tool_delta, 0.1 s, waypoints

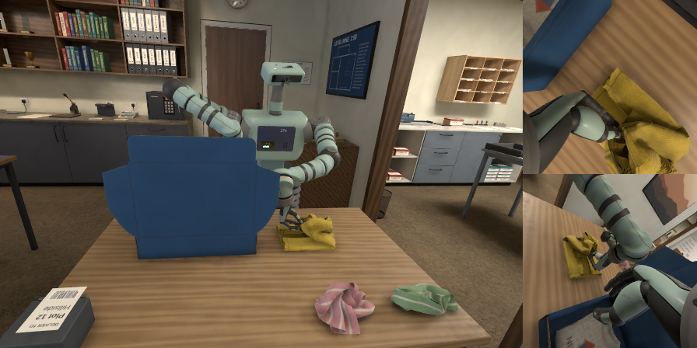R -31 364 915, 1 100 0, 67 -1 -74, 32, tips 13 17 104, 18 62 105, 4 62 105. L 165 502 823, 79 60 11, 60 -80 7, 0, tips 10 -28 106, 15 -40 105, 3 -41 105. Base. Camera 566, 2 35 94, 100 -5 0

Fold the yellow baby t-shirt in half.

R501500500500500500501t500500500i500501500m500500500 L500485497497500500499t505477492i502511496m501505497 B500500500
